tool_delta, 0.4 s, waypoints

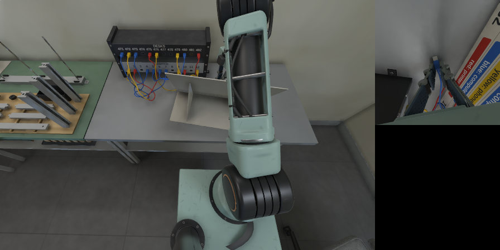R 170 611 601, -12 99 -6, 43 0 -90, 13. Base. Camera 1407, 0 87 49, 100 0 0

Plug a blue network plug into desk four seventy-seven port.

R457498399499524457487 B500500500
